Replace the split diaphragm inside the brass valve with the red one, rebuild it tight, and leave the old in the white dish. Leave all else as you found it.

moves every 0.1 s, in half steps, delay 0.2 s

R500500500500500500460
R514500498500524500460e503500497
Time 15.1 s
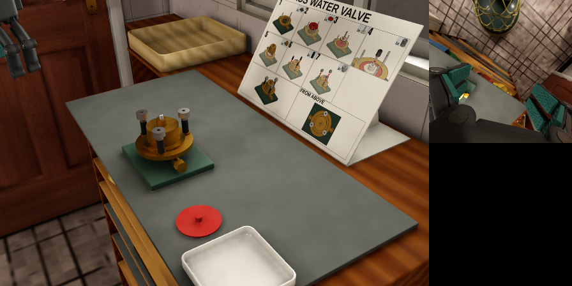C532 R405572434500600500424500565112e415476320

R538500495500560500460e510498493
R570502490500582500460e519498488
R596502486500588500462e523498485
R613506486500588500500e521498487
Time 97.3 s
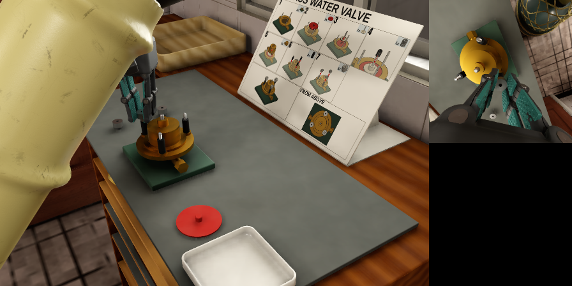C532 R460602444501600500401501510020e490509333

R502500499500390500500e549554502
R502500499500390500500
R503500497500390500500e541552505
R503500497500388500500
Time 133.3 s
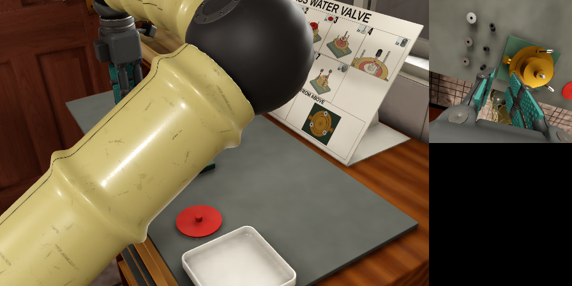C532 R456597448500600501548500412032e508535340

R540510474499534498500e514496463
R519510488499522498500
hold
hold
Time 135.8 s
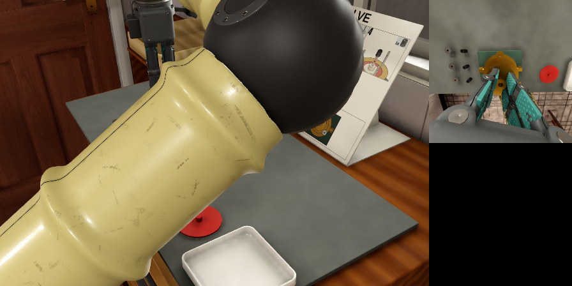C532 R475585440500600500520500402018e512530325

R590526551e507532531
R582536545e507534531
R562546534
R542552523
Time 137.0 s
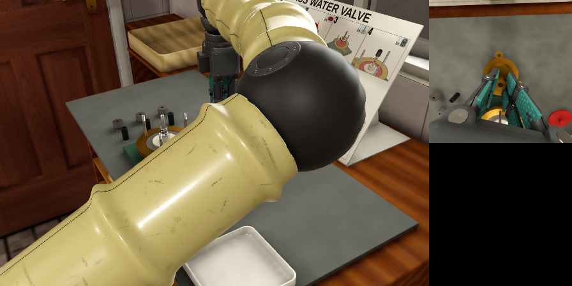C532 R502611454500600500520500402018e517546335

hold
hold
hold
hold
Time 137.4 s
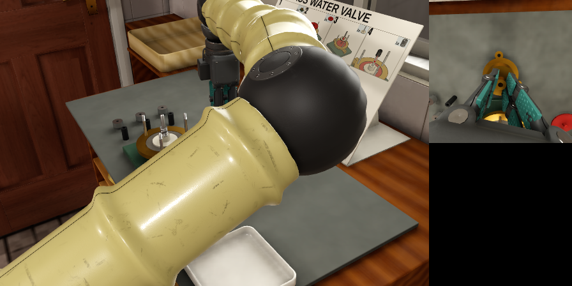C532 R502613454500600500520500402018e518547335

hold
R500506500
R498512499
R498512499
R500508500500500500515
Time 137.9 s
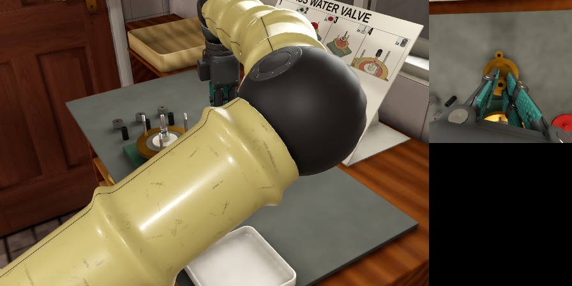C532 R502614454500600500520500402018e518547335

R500504500500500500513
hold
hold
hold
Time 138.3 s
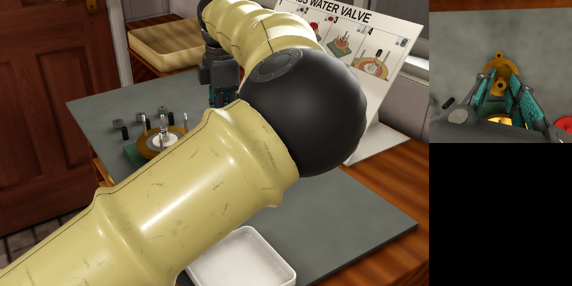C532 R502616454500600500520500402031e518548336

hold
R498490501
R498480501e500498500
R498468501e498494499
R495460497500498500488e495486497
R473442485500492500500e492474488
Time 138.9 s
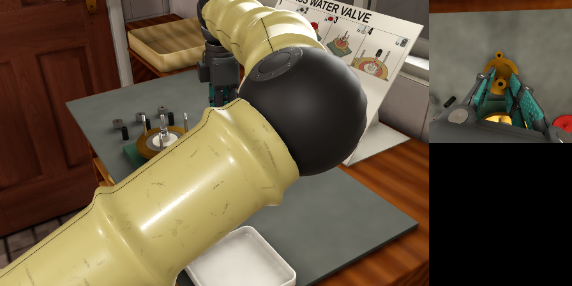C532 R501614454500600500520500402031e518548335

R443428469500484500500e491464478
R413432451500480500500e491460469
R396446443500480500500e490460467
R394468444498478501500e492470473
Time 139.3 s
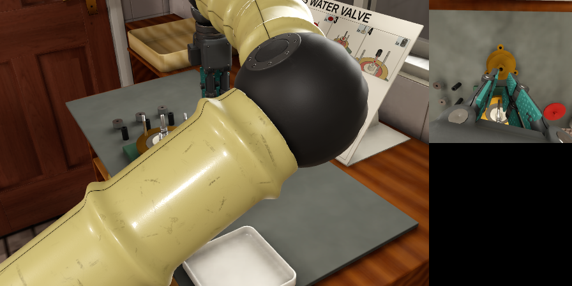C532 R495602451500600500526500403019e517542332

R401486448498478501500e495480483
R426502461498480501500e499492490
R453510474499482502500e503502497
R478510488499488502500
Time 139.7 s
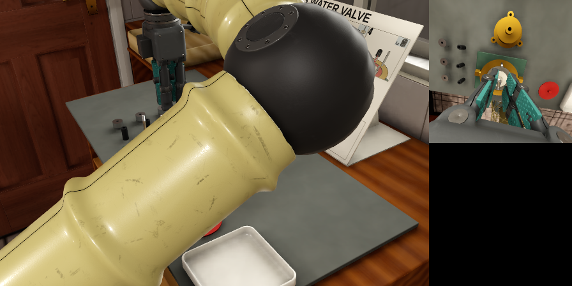C532 R474594439501600501541500409019e515535326

hold
hold
hold
hold
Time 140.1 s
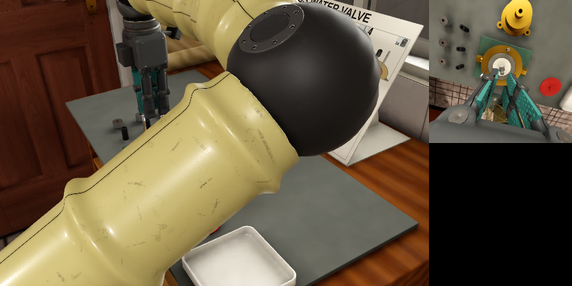C532 R467596436500600500549500413019e516535325

R498516501
R498532501
R498536501
R500528500
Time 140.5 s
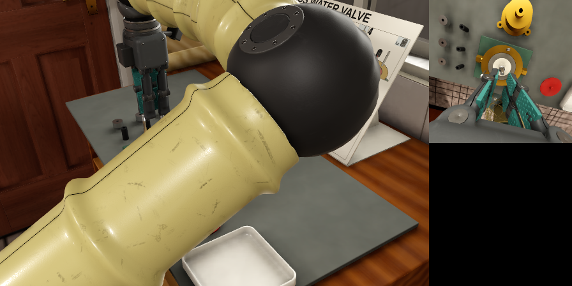C532 R467597436500600500549500413019e516536326

R500518500
R500512500500500500481
hold
hold
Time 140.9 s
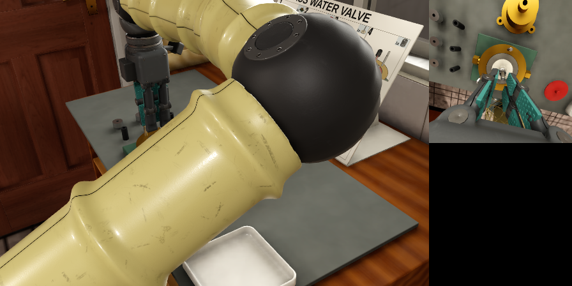C532 R467603436500600500549500413019e517538326

hold
hold
hold
R498482501e500500500
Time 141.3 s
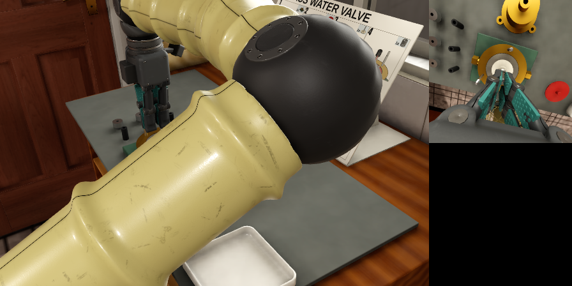C532 R467604436500600500549500413006e517538326

R504466499
R533468490
R567478480
R595496474e529522450
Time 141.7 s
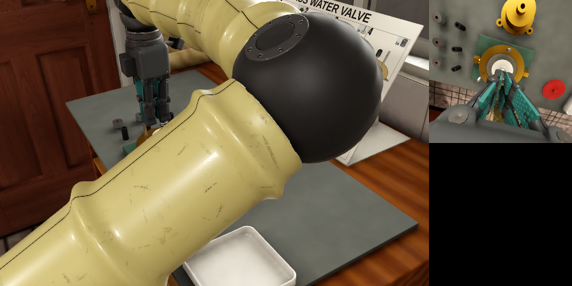C532 R468600435500600500549500413006e517537326

R607512473e533534451
R605528473e531536451
R598536473e528534454
R581544476e525532464
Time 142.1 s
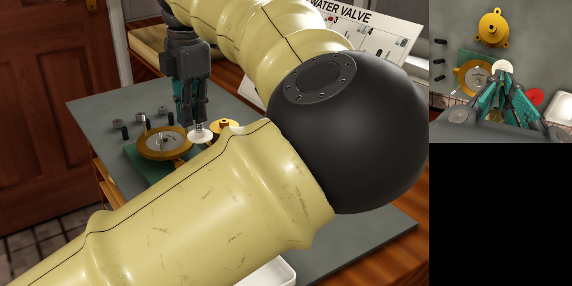C532 R489600430499600500549501413006e522541316

R562548484e519528473
R537546491e513524488
R515538495
R504522499
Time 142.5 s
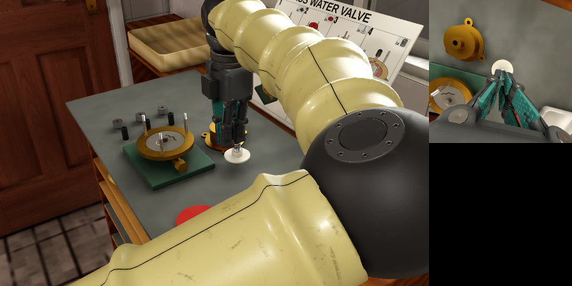C532 R505610425499600500549500413006e528548308

hold
hold
hold
hold
hold
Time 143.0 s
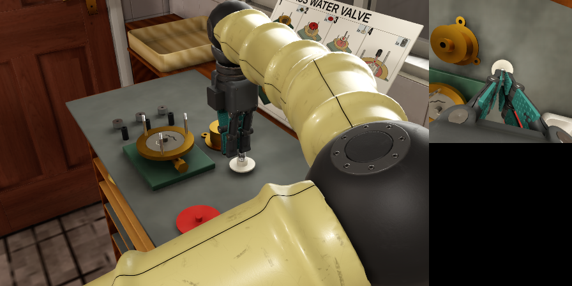C532 R506614425500600500549500413006e529551307

hold
hold
R498498501
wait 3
R500508500
R500516500
R500516500
R500508500500500500514
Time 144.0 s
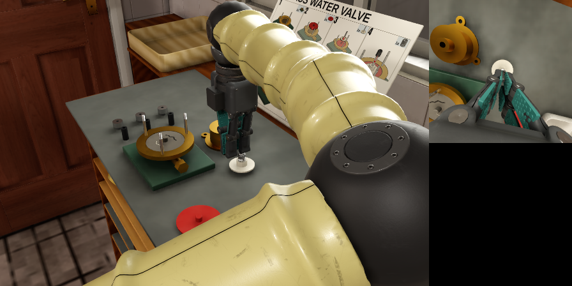C532 R506615425500600500549500413006e529551307

R498504501500500500513
hold
hold
hold
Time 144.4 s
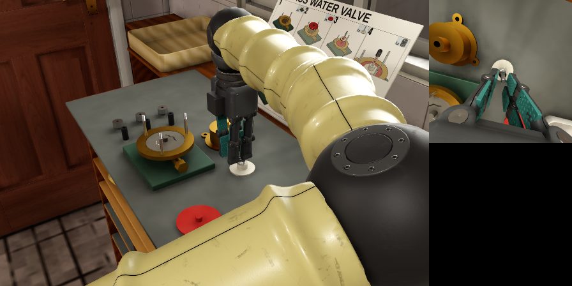C532 R506617425500600500549500413019e529552307

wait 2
R500486500
R500472500
R498460501e496488499
R492454502e494486502
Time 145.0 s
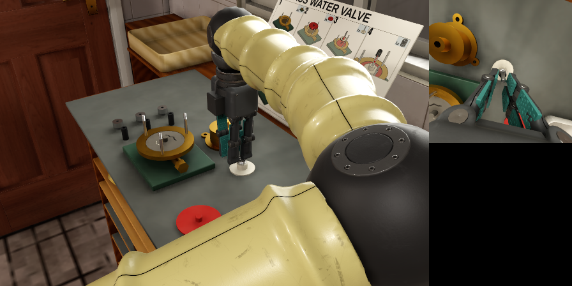C532 R506616425500600500549500413020e529551307

R469450507e487478512
R440448516500500500503e480468525
R411454524e474464539
R394466529e470464548
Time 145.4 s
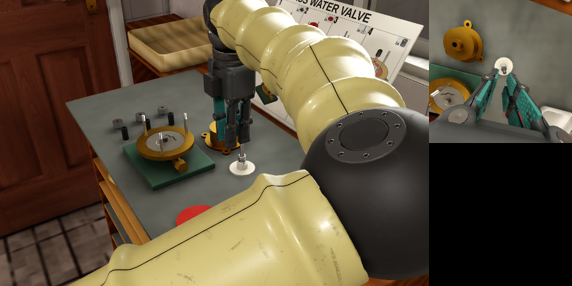C532 R504606426499600500549500413020e527548308

R388480531e468470555
R392486530e468472555
R407500525e473482550
R428516519e481492541
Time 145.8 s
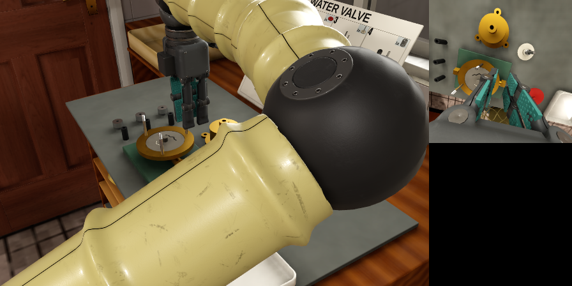C532 R483599432500600500549500413023e521540318

R459530510e493504525
R487534504e503512510
R500534500
R502528499
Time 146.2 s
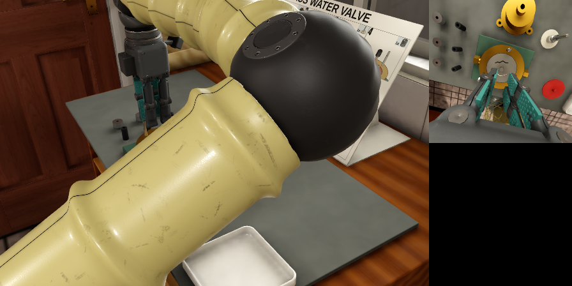C532 R467601436500600500549500413023e516537327

R500520500
R500512500
hold
hold
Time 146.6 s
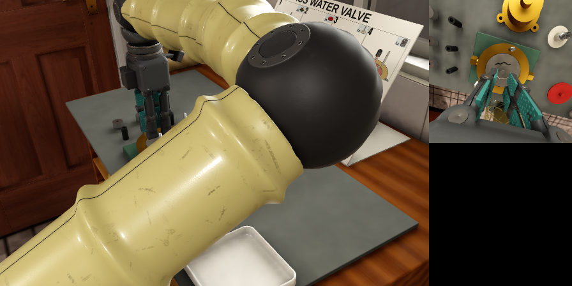C532 R467607436500600500549500413023e517540327

hold
hold
R500500500
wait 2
R500514500
R500526500
R500526500
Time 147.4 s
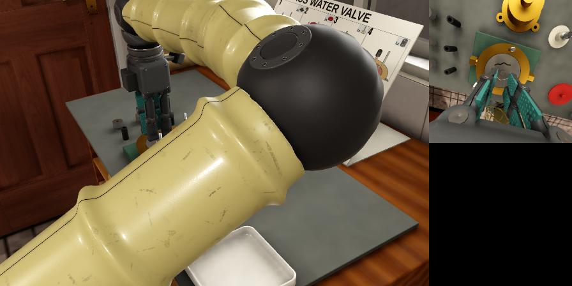C532 R467608436500600500549500413023e518540327

R500516500500500500478
hold
hold
R500500500
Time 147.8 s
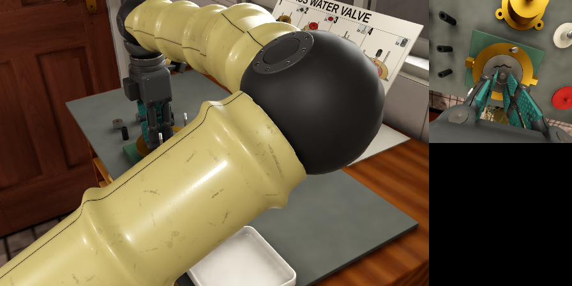C532 R467613436500600500549500413021e518541328

hold
hold
R498488501e502502499
R498476501
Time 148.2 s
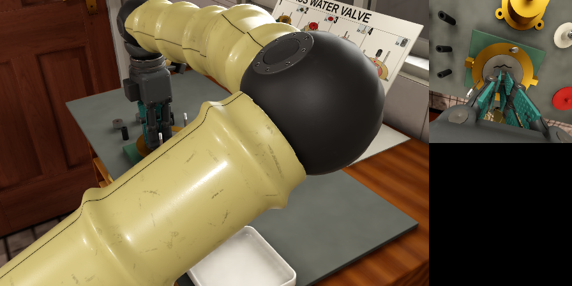C532 R467613436500600500549500413010e518541328

R500464500
R500454500
R498446501
R500444494e495482489
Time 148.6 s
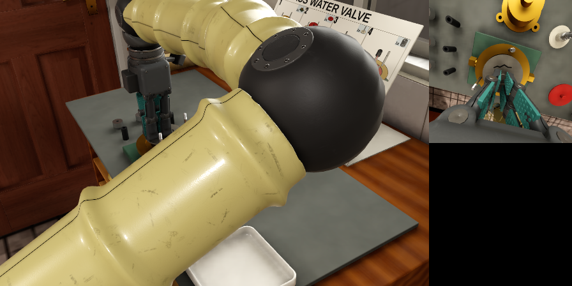C532 R467607436500600500549500413010e518540327

R516458462e509492460
R533476428e524500426
R543492400e533510401
R547500390e536516387
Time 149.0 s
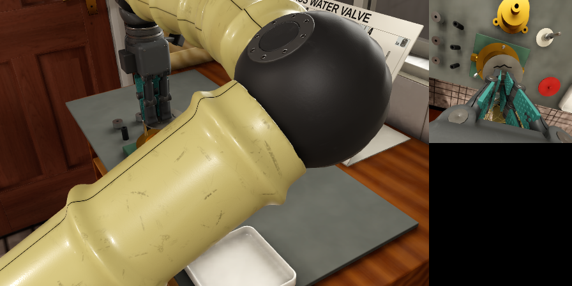C532 R470598430500600500549500413010e517536322

R548508388e533526384
R550510387e530532383
R550516387e526538382
R550520387e519542382
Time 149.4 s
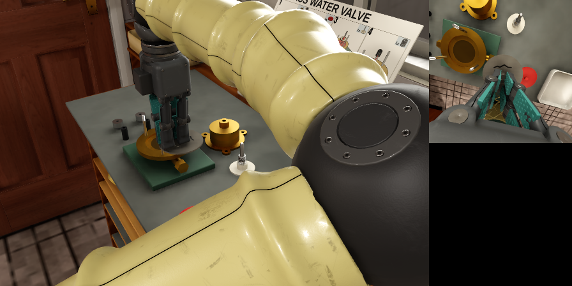C532 R480598407500600501549501413010e525540299

R548526388e515550381
R549528390e509554381
R549534390498500499500e503562384
R546540395e500568387
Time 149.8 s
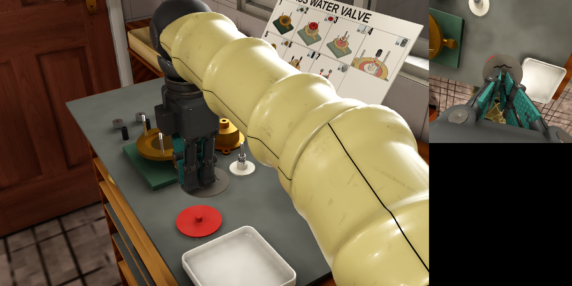C532 R490603383500600501549501413010e529550272

R540542409
R532544426
R521540450
R512530469
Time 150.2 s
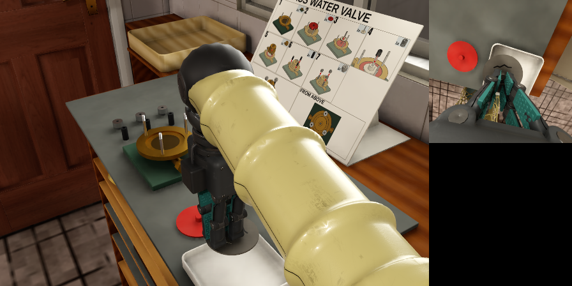C532 R500611361500600501549501413010e529564248

R506516486
hold
hold
hold
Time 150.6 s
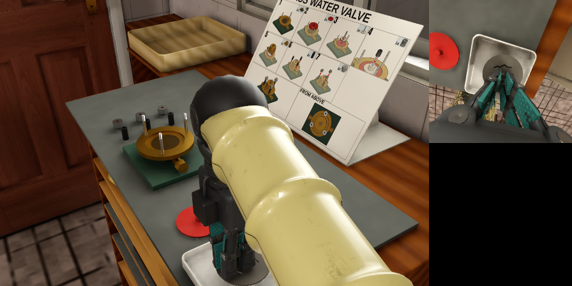C532 R502617355500600500549500413010e528571239

hold
R492518507
R484536511
R488534510
R497520503500500500514
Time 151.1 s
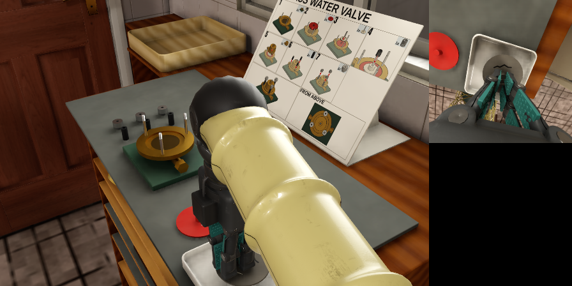C532 R502618356500600500549500413010e528570239

R498510501500500500512
hold
hold
R500500500
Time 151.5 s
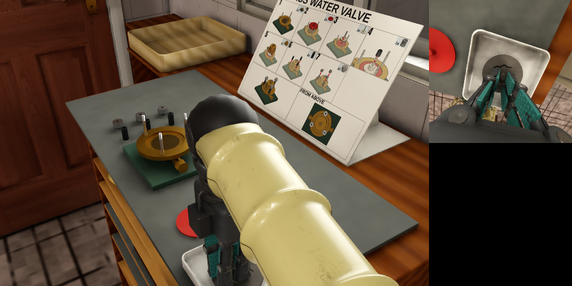C532 R500623357500600500549500413023e529571241

hold
hold
hold
R498478501
R495458506
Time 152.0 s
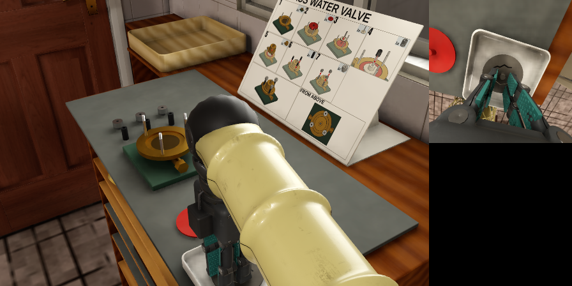C532 R500623357500600500549500413022e529571241

R484456532e506472534
R469466563500500500500e512458569
R457480588e512444599
R452492598e509444610
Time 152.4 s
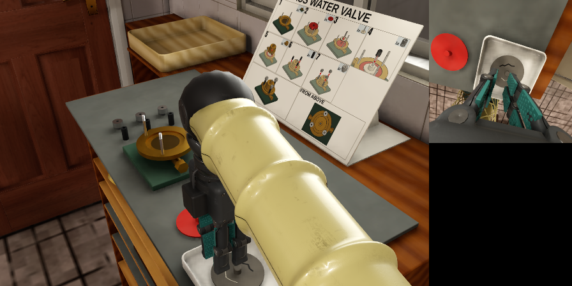C532 R498616361500600500549500413022e529568244

R454504591e506456605
R462514576e503470587
R475522551e502486558
R486524529e503500532
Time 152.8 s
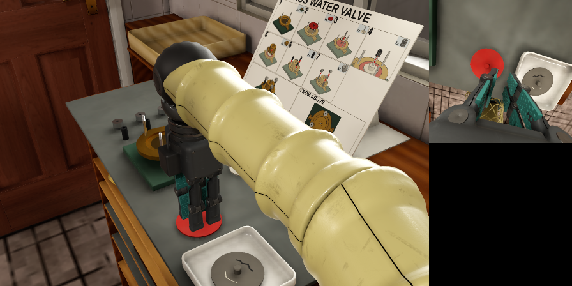C532 R489615381500600499549499413022e531556266

R493516512
hold
R498500501
hold
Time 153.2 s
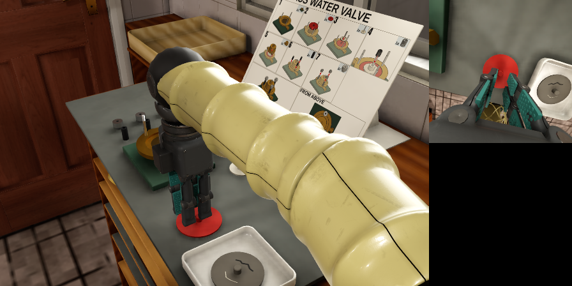C532 R486619386500600499549499413022e532554276

hold
hold
R496512501
R493526504
R495526504
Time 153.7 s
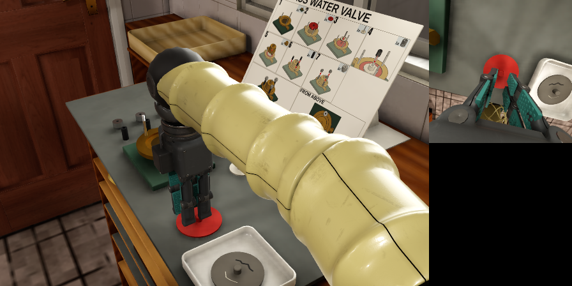C532 R486619387500600500549500413022e532555276

R498516501500500500478
R500506500
hold
hold
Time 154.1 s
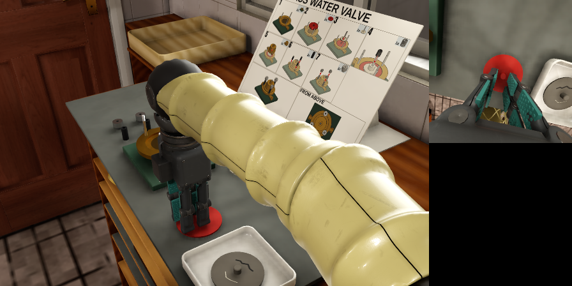C532 R485624387500600500549500413022e532556277

hold
hold
R498486501
R498468501
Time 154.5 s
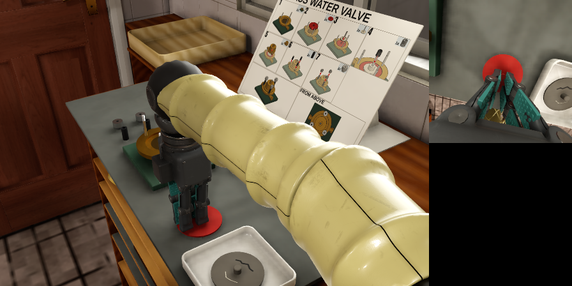C532 R485624387500600500549500413010e532556277

R498452501
R497440505e494482500
R488432531
R476430561
